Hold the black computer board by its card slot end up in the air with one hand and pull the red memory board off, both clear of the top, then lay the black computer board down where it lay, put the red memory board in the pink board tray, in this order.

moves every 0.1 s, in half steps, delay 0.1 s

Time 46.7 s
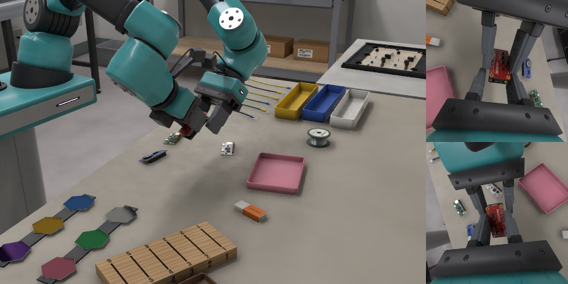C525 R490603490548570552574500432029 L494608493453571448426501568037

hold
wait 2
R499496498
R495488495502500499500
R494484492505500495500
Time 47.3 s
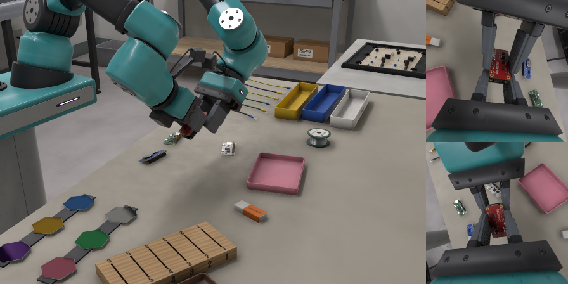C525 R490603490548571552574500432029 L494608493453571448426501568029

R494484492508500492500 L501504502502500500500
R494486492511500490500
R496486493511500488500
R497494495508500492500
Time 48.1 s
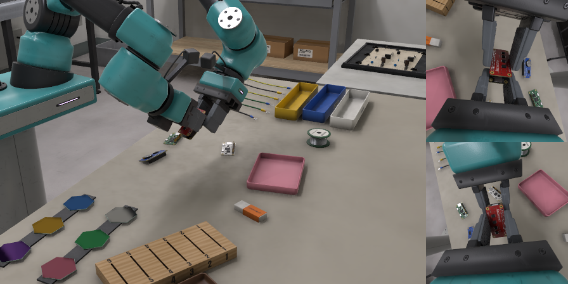C525 R490603489552563558574500432029 L494608493453572449427501568029

R503506503487500509500
R503506503487500513500
R503506503485500513500 L498498500500502498500
R501504502487500511500
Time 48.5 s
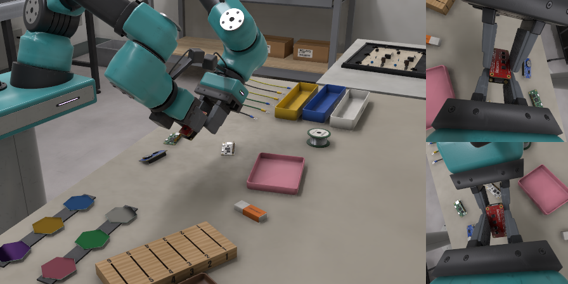C525 R490603490549569554574500432029 L494609494453571448426500567029

R500500500490500508500
R499496498
R497490495
R495486495
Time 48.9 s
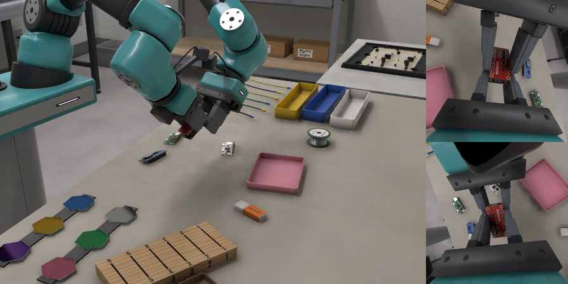C525 R490603490545575548574500432029 L494608494452571448426501568029

R496484493502500499500
R496486493506500493500
R494486492509500490500
R496486493509500490500
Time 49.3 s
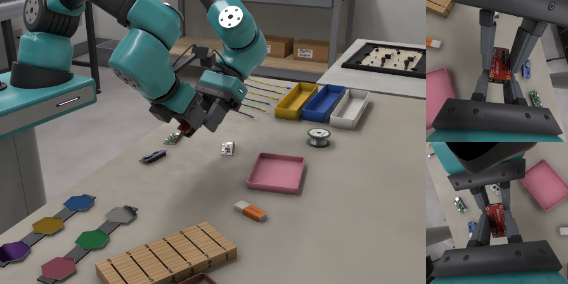C525 R490602489545574550574500433029 L493607493453571448427501568029

R496488493508500492500
R497490495506502493500
R498498500
hold
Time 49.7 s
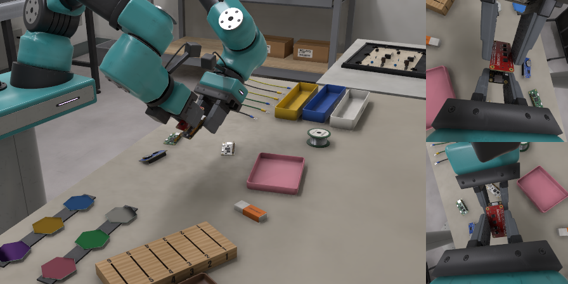C525 R489600488549569553574500432029 L494608494453571448427500568029

R500500500
hold
R495500495500498502505 L499506498503500497505
R484500482 L497516497510500492500
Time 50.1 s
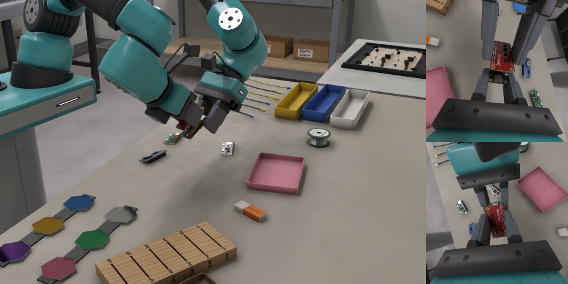C525 R489600488550568554573500432029 L494609494453572449427501568029

R473500469500500502500 L495526495516500485500
R466500463498500501500 L495534495521498480500
R464500461498500501500 L494538492524498479500
R462498460498500501500 L494540492524500479500
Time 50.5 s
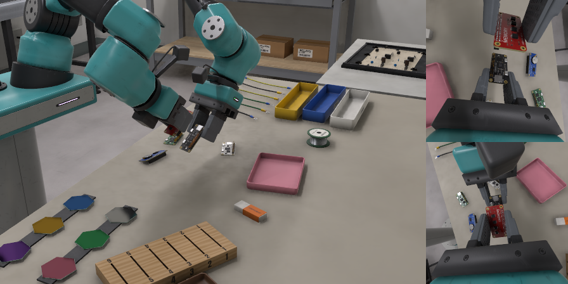C525 R483600481549569553574500433029 L493615493462583459426500568029

R466498463499500504500 L497540495518500484500
R471498468 L500540502511500490500
R475500474498500501500 L506536508511500488500
R480500479 L510524511519500482500
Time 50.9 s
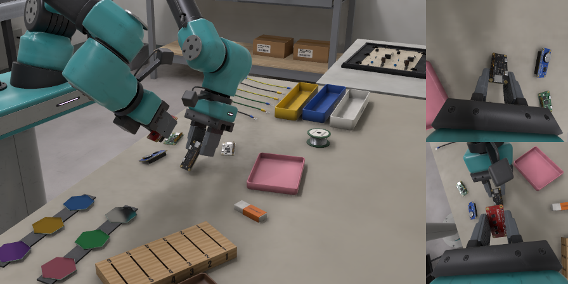C525 R476600474548570553574501432029 L492623492471591469427500568029

R489498487 L511514513524500479500
R495500495 L513518513526500477500
L511520513524500477500
L510518511524500477500
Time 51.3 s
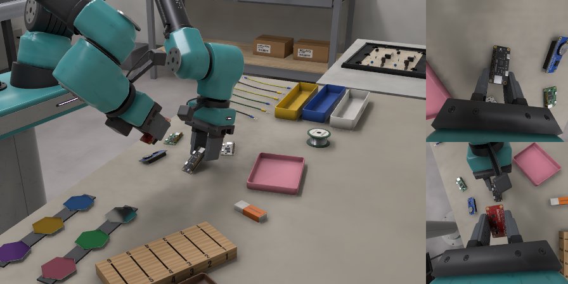C525 R473600471548571552574500432029 L495626495485598484427500568030

L506516508521500480505
L505514505518500484500
L503512505513498487500
L501508502
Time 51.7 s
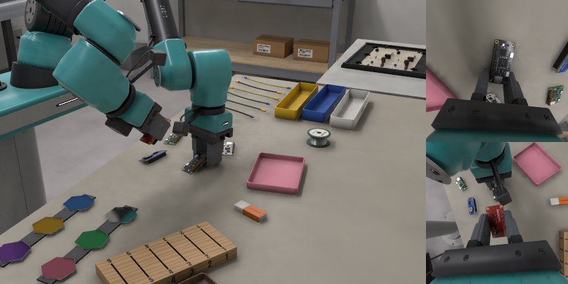C525 R473600471548571552574500432029 L496629496498600498427500568030

hold
hold
hold
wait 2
L500502500500500500511
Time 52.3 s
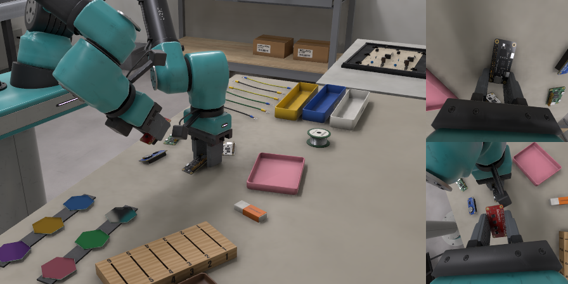C525 R473600471548571552574500432029 L497630497500600500426500568029

hold
L500500500
hold
L503486505
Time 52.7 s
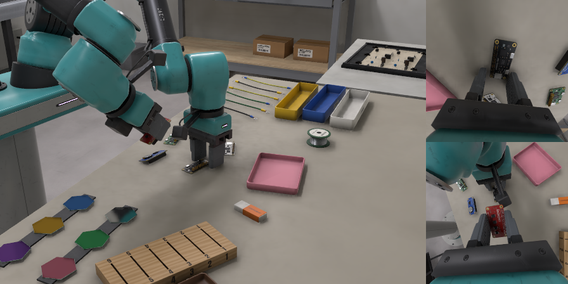C525 R473600471548571552574500432029 L496630497500600500426500568040

L510464511
R512502501500504502500 L518446529
R534504504497508505500 L524442555
R559508510492516508500 L529446575
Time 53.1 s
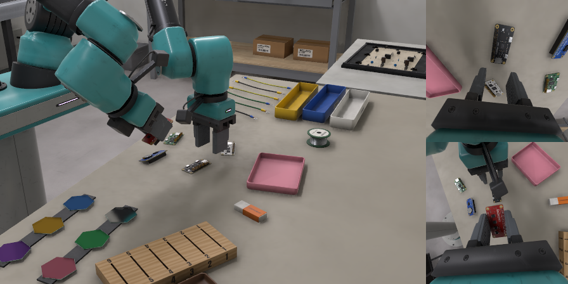C525 R475600472548572551572501431029 L499621501500600500426500568040

R579510515489522512500 L533452586
R595512516487526513500 L533454592
R603514516485530513500 L533456594
R603514516485530513500 L531456587
